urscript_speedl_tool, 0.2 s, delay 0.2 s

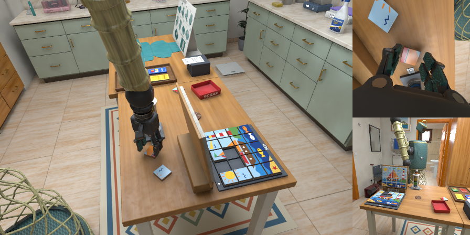R -132 608 582, 0 100 0, -92 0 40, 55. Base. Camera 653, -4 63 77, 100 6 0

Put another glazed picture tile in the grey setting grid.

speedl(in_tool([-0.015, -0.009, 0.003, 0.00, 0.00, 0.00]), a=5)
rq_move(129)
set_base([0.000, 0.000, 0.00])
